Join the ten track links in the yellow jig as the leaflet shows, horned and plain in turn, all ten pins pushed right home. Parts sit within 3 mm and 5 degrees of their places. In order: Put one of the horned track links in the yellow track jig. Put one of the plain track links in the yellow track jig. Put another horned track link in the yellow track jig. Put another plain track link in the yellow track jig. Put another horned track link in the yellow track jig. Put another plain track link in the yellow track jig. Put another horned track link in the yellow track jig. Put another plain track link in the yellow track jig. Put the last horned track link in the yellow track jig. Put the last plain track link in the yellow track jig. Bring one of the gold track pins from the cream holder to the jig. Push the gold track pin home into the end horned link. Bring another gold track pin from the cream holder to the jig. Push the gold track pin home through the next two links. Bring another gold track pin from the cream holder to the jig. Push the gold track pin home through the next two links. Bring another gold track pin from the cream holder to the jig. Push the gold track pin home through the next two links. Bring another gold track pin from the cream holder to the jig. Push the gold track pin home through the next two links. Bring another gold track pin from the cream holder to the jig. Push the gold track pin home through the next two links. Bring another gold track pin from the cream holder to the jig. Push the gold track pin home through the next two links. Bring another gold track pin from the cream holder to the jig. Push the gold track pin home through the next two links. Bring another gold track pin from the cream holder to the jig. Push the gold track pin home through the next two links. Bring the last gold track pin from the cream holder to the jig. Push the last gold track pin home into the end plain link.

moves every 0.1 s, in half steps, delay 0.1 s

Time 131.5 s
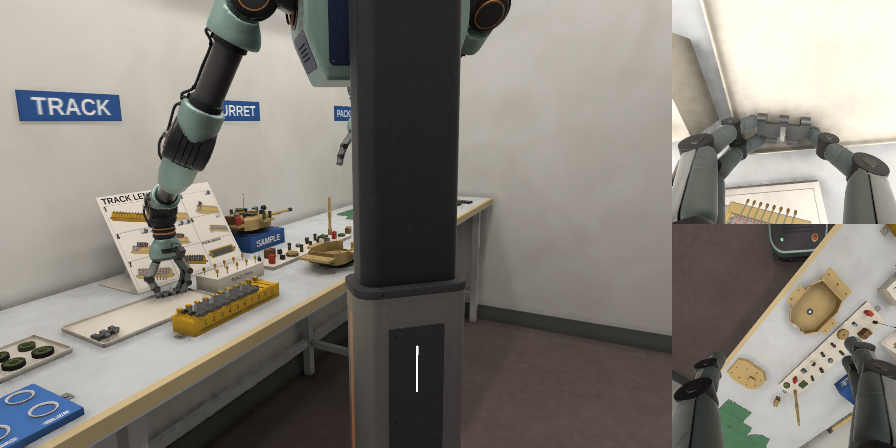C512 R520528641500600499403500477126t500425646i512574647m488574647e546491569 L384608559500600501433501426048t500533645i512465646m488472646e424508503

L503496499t500489498
L501478498i500514498
L503456499
L509428496500504500500
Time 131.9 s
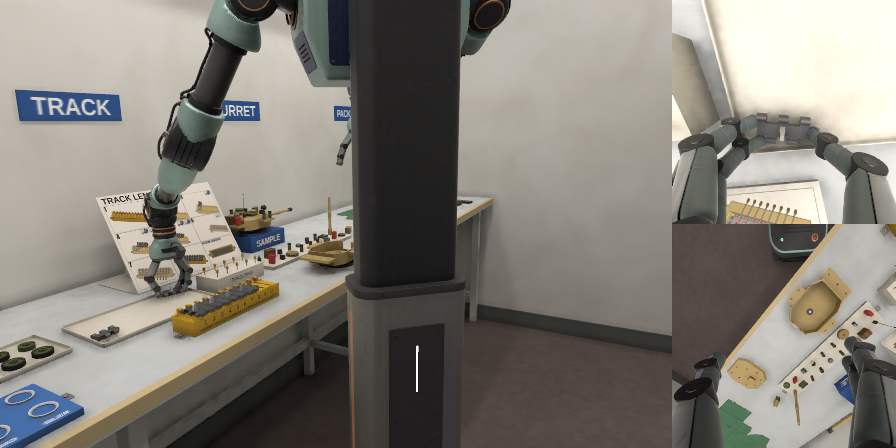C512 R520528641500600499403500477126t500425646i512574647m488574647e546491569 L384604559500600500433500426046t500533645i512465646m488473645e423508499

L525416493500514500500
L556432486499536502500
L591460483498556499500
L613484480498568499500
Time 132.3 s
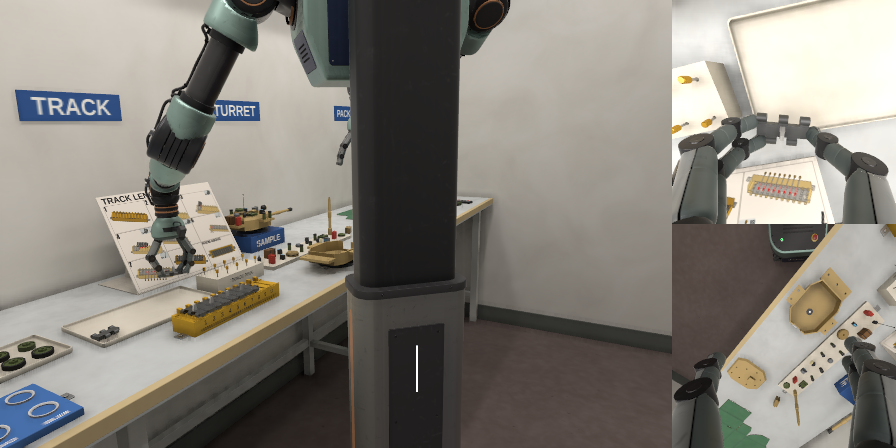C512 R520528641500600499403500477126t500425646i512574647m488574647e546491569 L392591558499600500421500439046t500533645i512465647m488473645e424509486

L620494479498572499500
L620498479498574499500
L619498478498574499500
L621498478498576499500
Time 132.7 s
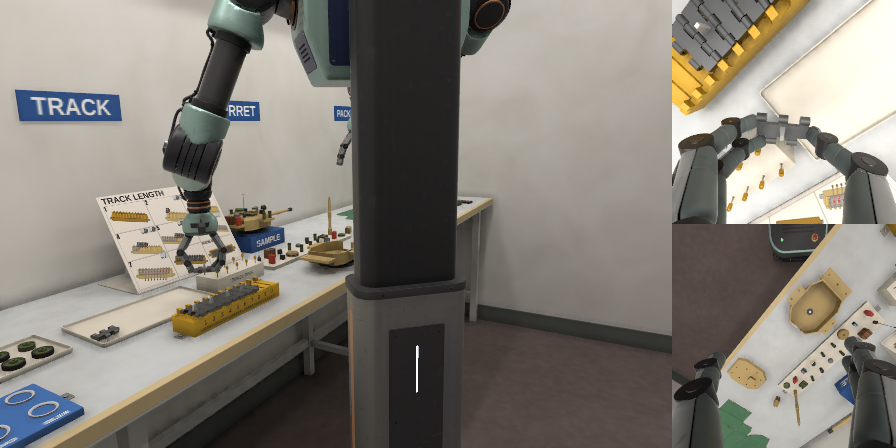C512 R520528641500600499403500477126t500425646i512574647m488574647e546491569 L416590554500600499401500486046t500533645i512465647m488473645e439515478

L619498478498574499500
L609502479498566499500
L596508481498560499500
L560520488498538499500
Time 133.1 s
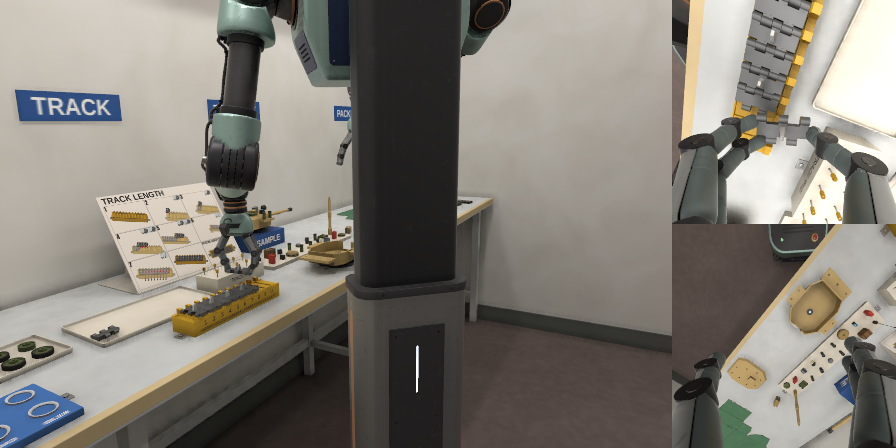C512 R520528641500600499403500477126t500425646i512574647m488574647e546491569 L440591549500600498407500536046t500533645i512465647m488473645e460518474

L526528494498516499500
L505522499
hold
hold
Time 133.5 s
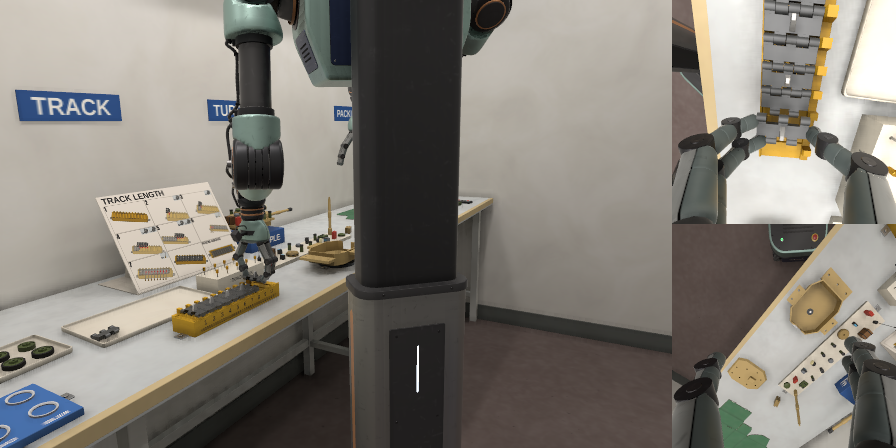C512 R520528641500600499403500477126t500425646i512574647m488574647e546491569 L445595548500600497412501548046t500533645i512465647m488473645e463518475

hold
hold
hold
hold
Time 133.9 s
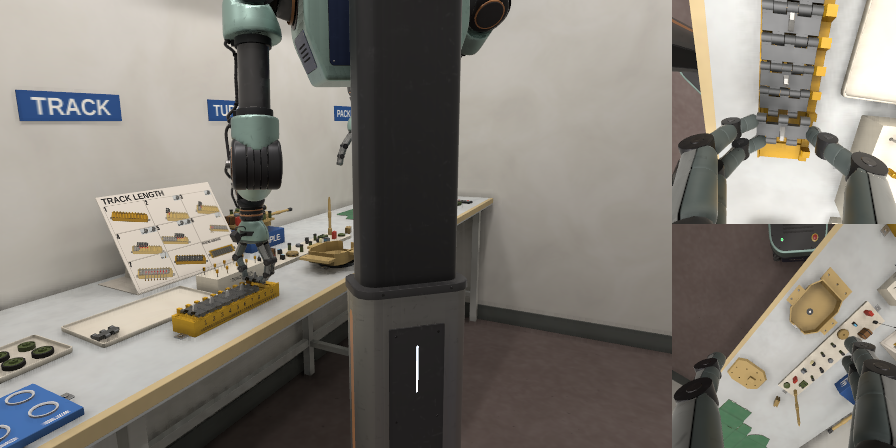C512 R520528641500600499403500477126t500425646i512574647m488574647e546491569 L445595548500600497412501547046t500533645i512465647m488473645e463518474

L501498498
hold
hold
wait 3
L501502498
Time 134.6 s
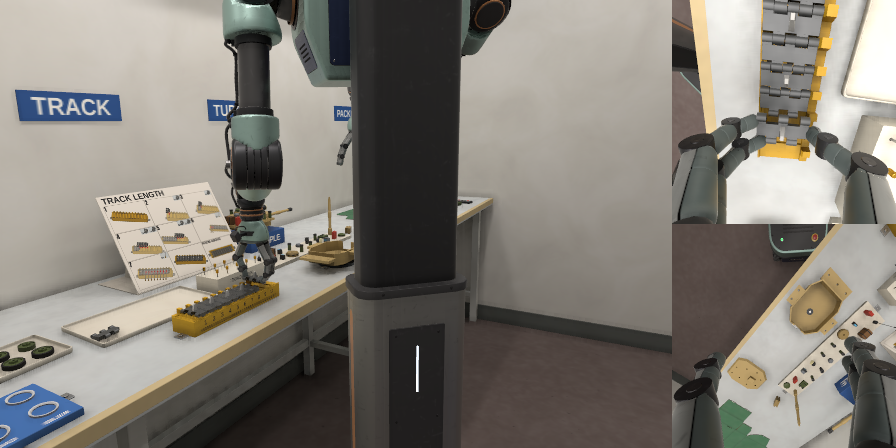C512 R520528641500600499403500477126t500425646i512574647m488574647e546491569 L445595548500600497412501547046t500533645i512465647m488473645e463518474

L502504497498500499500
L502506497
L501506498
L500504500
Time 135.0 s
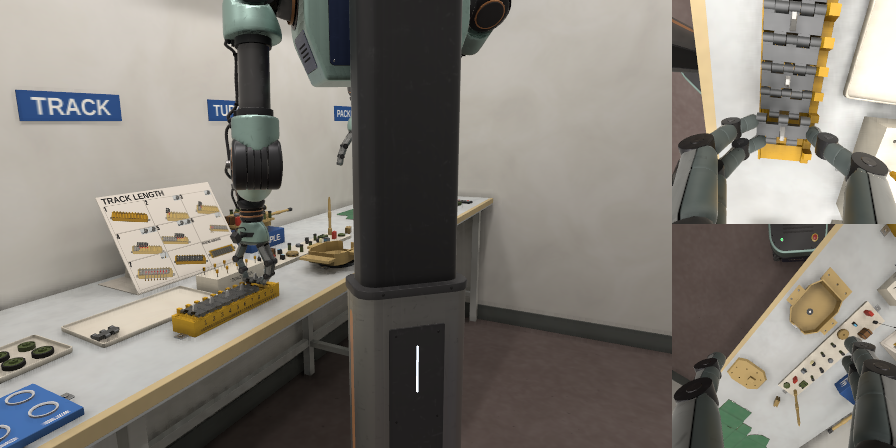C512 R520528641500600499403500477126t500425646i512574647m488574647e546491569 L445597548500600496412502547046t500533645i512465647m488473645e463518475

L500502500
L501502498
L505500496
L504500498
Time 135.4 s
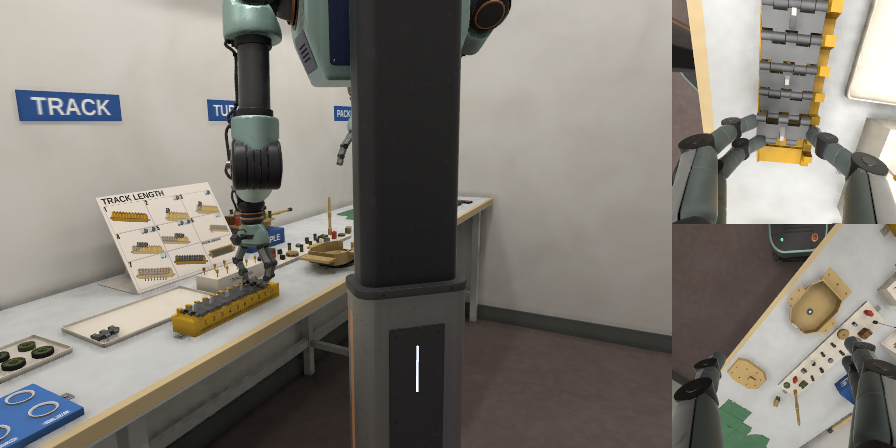C512 R520528641500600499403500477126t500425646i512574647m488574647e546491569 L445598548500600496412502547046t500533645i512465647m488473645e463518475

L501502498
L500506500
L500506500
hold
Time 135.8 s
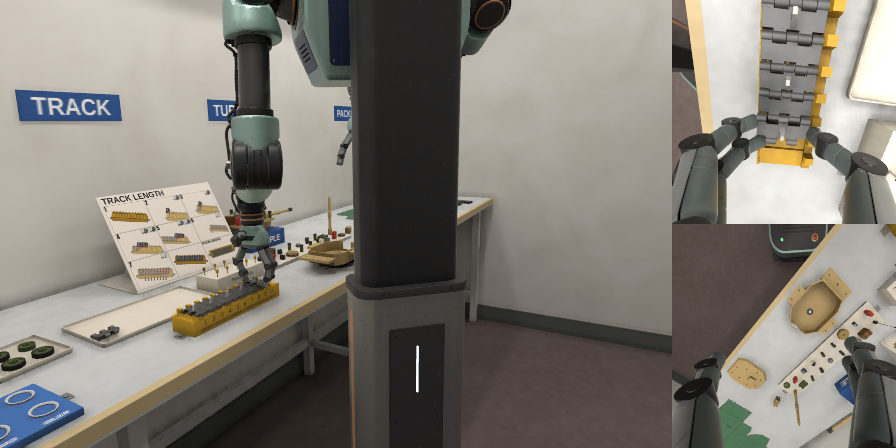C512 R520528641500600499403500477126t500425646i512574647m488574647e546491569 L445599548500600496412502547046t500533645i512465647m488474645e463518476

L503500499
hold
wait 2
Lt500495499i500507499m500501500
Lt500501500i500501500m500501500
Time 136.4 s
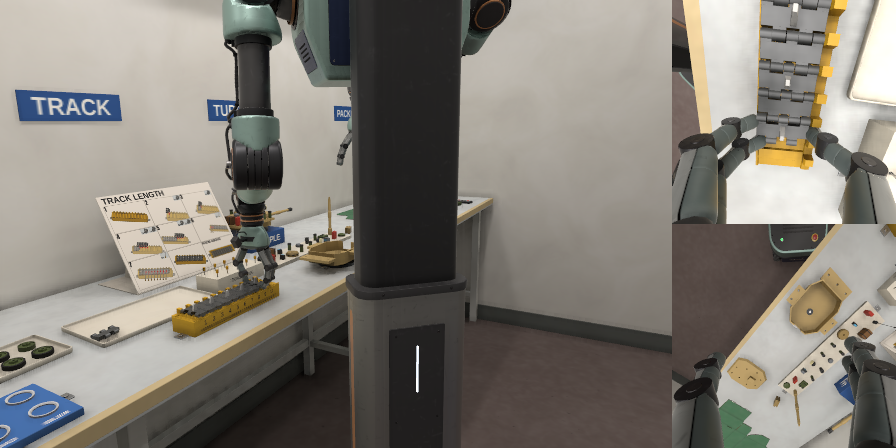C512 R520528641500600499403500477126t500425646i512574647m488574647e546491569 L445599548500600497412502547047t500533645i512464647m488473646e463518476

Lt500502500i500499500m500498500
Lt500503500i500497500m500497500
Lt500504500i500496500m500495500
Lt500506500i500495500m500491500
Lt500507501i500498500m500491501
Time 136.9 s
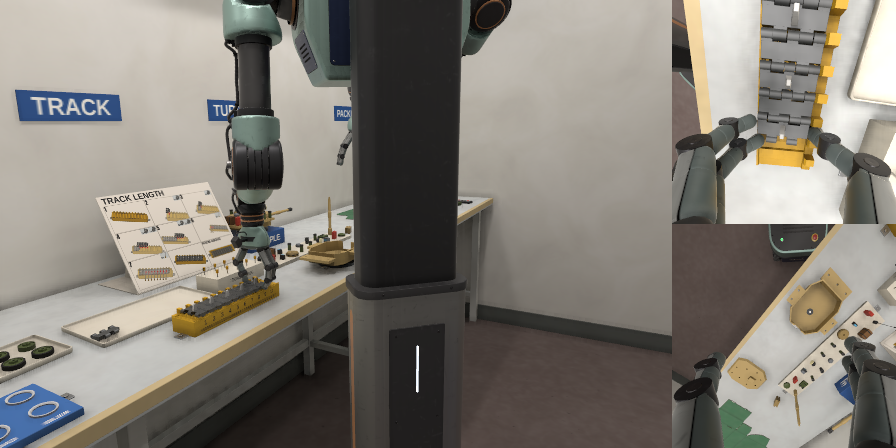C512 R520528641500600499403500477126t500425646i512574647m488574647e546491569 L445599548500600496412502547057t500537645i512460647m488467646e463518476

Lt500506501i500501500
Lt500505501
Lt500504500
L499486497m500499500
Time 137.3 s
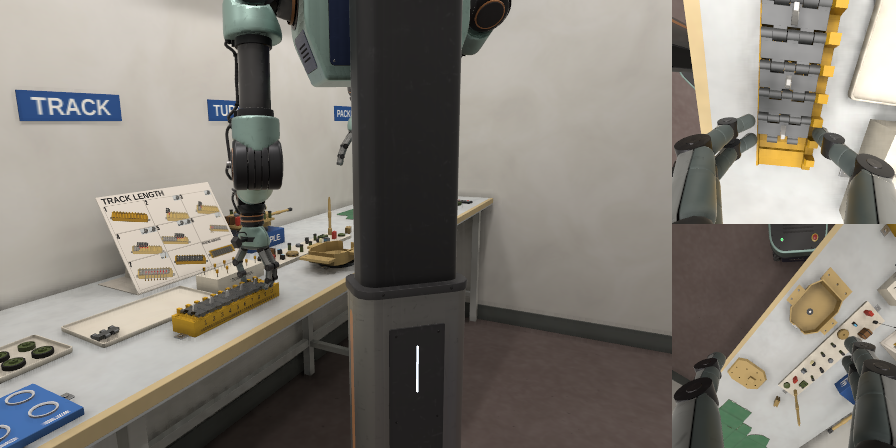C512 R520528641500600499403500477126t500425646i512574647m488574647e546491569 L445599548500600496412502547064t500542646i512461647m488462647e463518476

L499464497500498500500
L488454489500476500500t500499500
L471458474501440503500t500497500
L456472463501414503500
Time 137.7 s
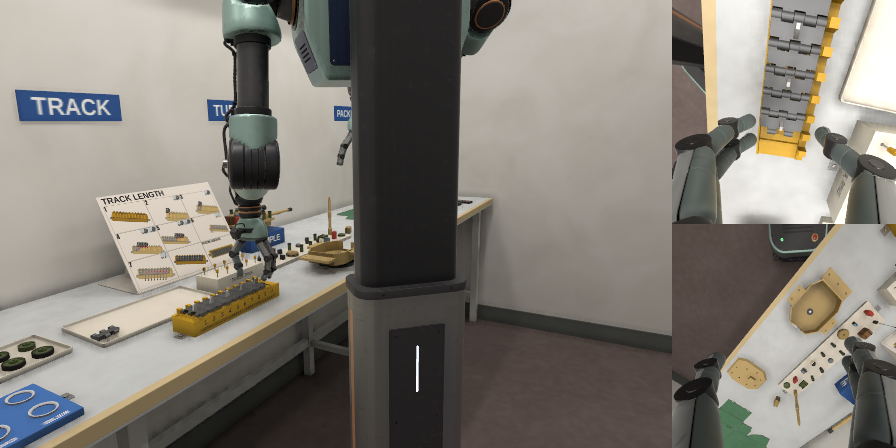C512 R520528641500600499403500477126t500425646i512574647m488574647e546491569 L442591546500600497404501530064t500542646i512461647m488462647e460517471

L451486458501402503500
L450496459502398501500
L450500459502396501500
L449500461502396501500
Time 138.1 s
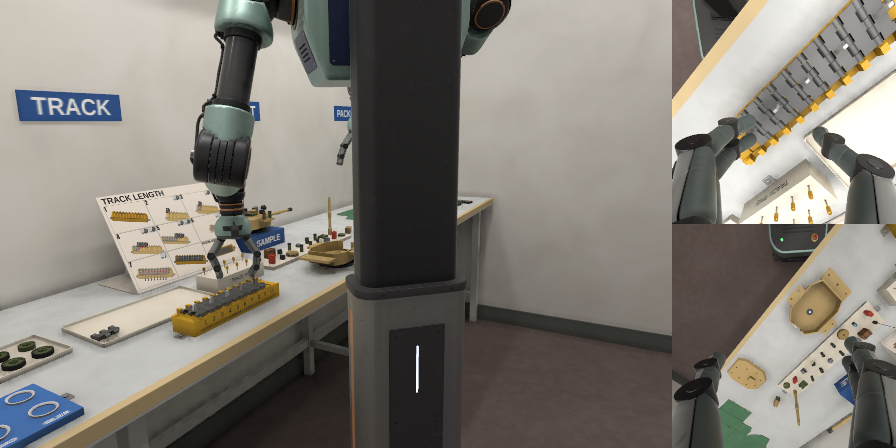C512 R520528641500600499403500477126t500425646i512574647m488574647e546491569 L430590537501600498413500452062t500541646i512461647m488462647e446513463

L451500460502398501500
L451500458500398500500
L452500459500398500500
L451500458500396500500
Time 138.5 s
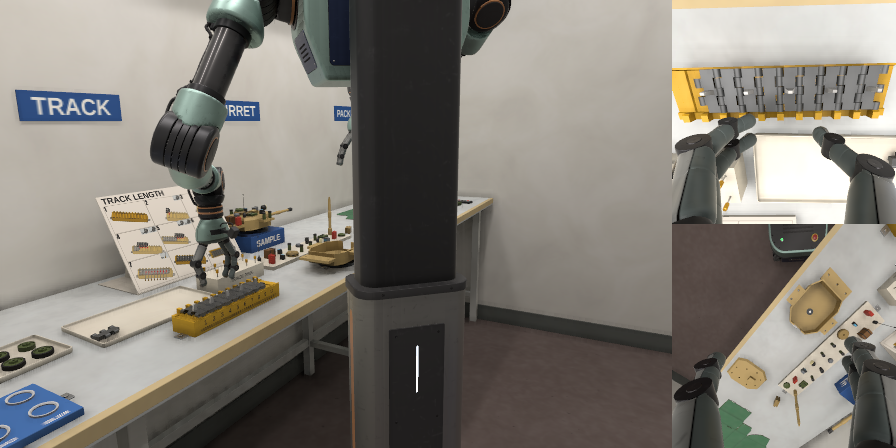C512 R520528641500600499403500477126t500425646i512574647m488574647e546491569 L421590530501600499459500409062t500541646i512461647m488462647e433506456

L452500459500398500500
L451498460500400500500
L451498460503398499500
L451498460503396499500
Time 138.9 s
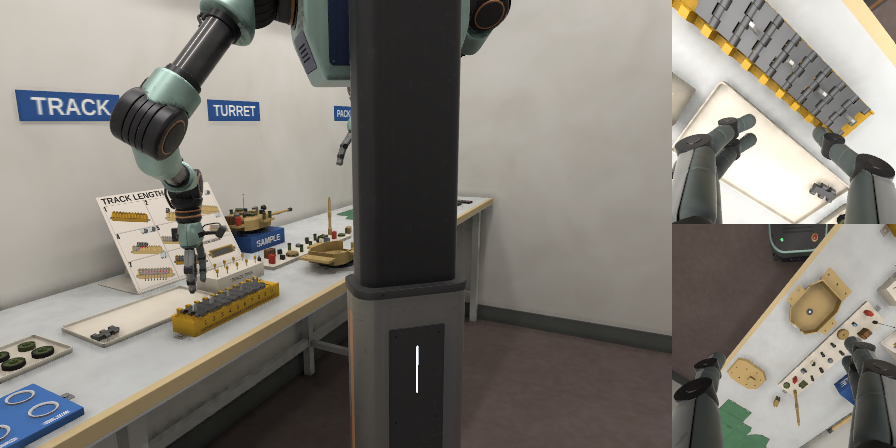C512 R520528641500600499403500477126t500425646i512574647m488574647e546491569 L410590522502600501531500405062t500541646i512461647m488462647e420496451

L452500459501398498500
L451500458499396497500
L451498460500400496500
L451498460500398496500
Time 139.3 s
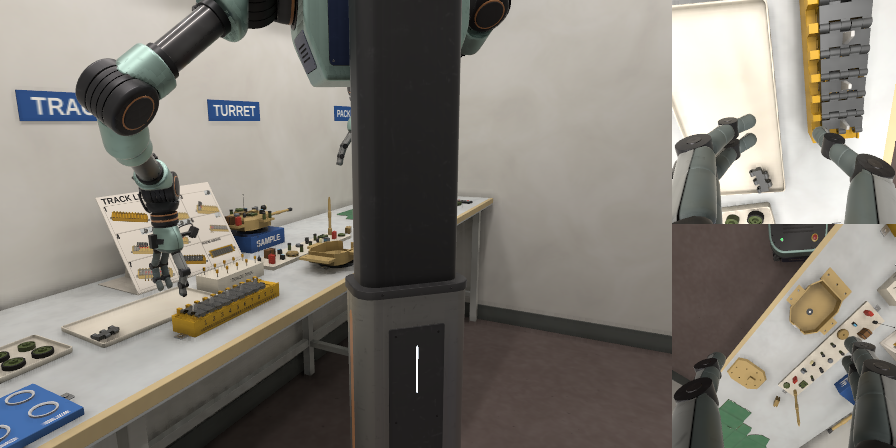C512 R520528641500600499403500477126t500425646i512574647m488574647e546491569 L400591514503600502586499449062t500541646i512461647m488462647e411485449

L452498459499398497500
L452500459499398497500
L452500459500398496500
L451500460500398496500
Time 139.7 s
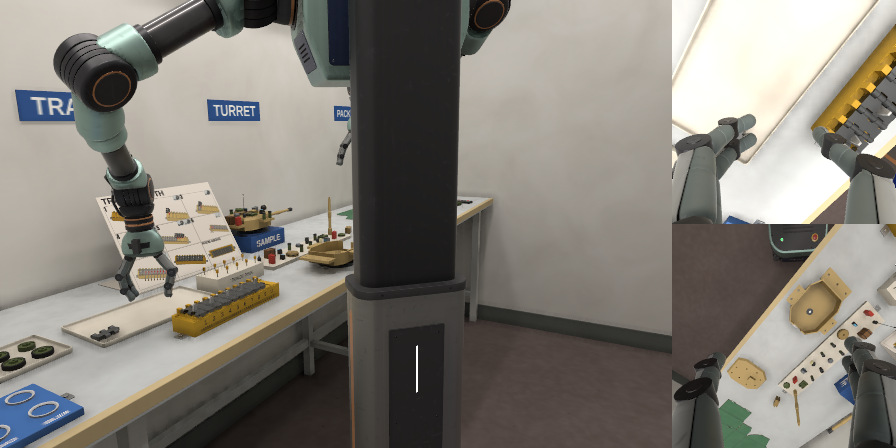C512 R520528641500600499403500477126t500425646i512574647m488574647e546491569 L389591506503600504598496521062t500541646i512461647m488462647e404476449

L451498460500400496500
L452504459500398496500
L452512459499400495500
L462522466499418495500
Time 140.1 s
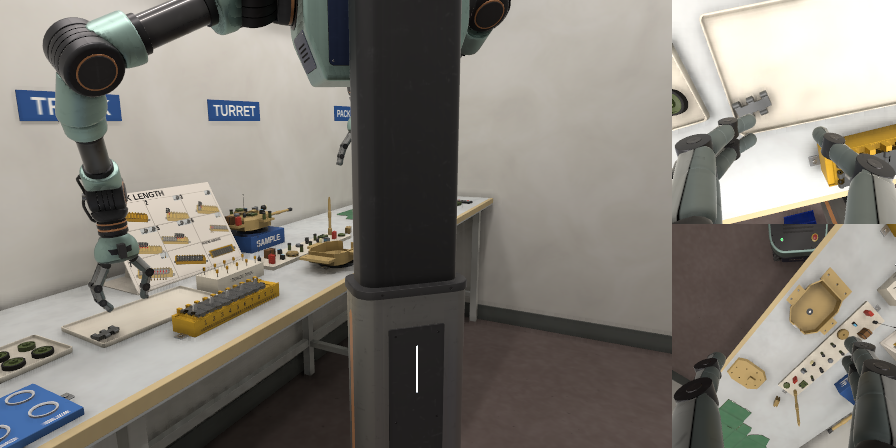C512 R520528641500600499403500477126t500425646i512574647m488574647e546491569 L378593497503600506553493585062t500541646i512461647m488462647e401472450

L477532480499450497500
L492530491500476500500
L499516497
hold
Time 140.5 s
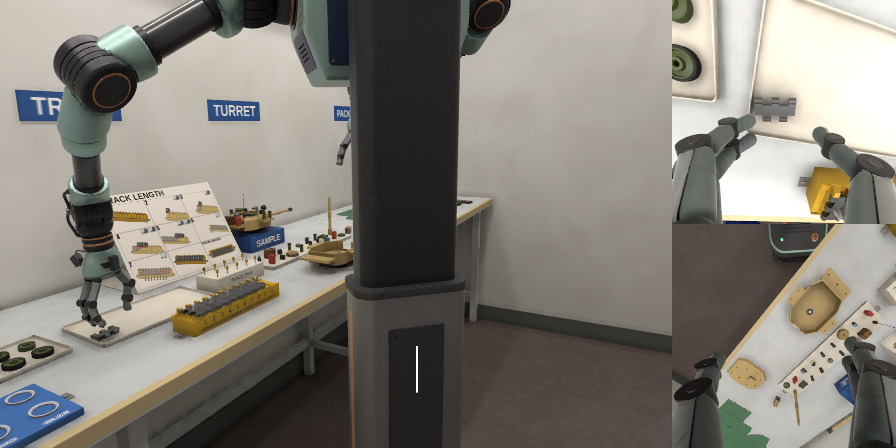C512 R520528641500600499403500477126t500425646i512574647m488574647e546491569 L375598495503600507538492592062t500541646i512461647m488462647e405479450

hold
L504498498
hold
hold
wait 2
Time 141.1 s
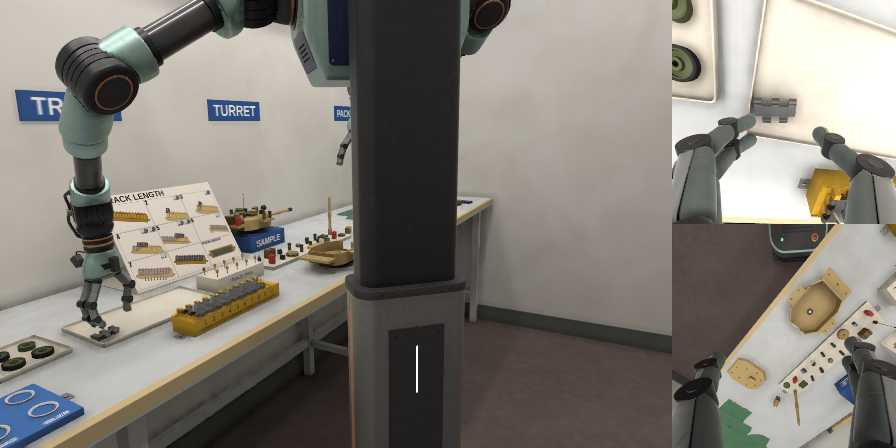C512 R520528641500600499403500477126t500425646i512574647m488574647e546491569 L376598495503600507539493592062t500541646i512461647m488462646e405479450

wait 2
L502510501
L502524501
L502528501
L503522499
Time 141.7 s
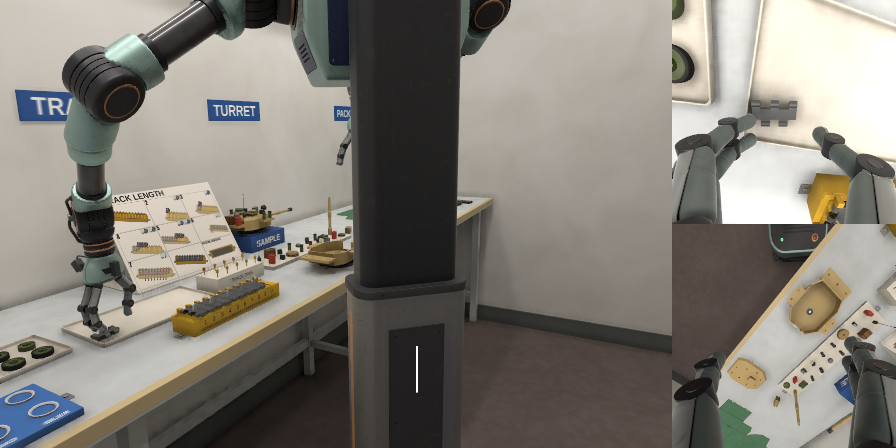C512 R520528641500600499403500477126t500425646i512574647m488574647e546491569 L375603495503600507539493592062t500541646i512461647m488462647e408484451

L503512502
L506504506
L508502514
L510500519
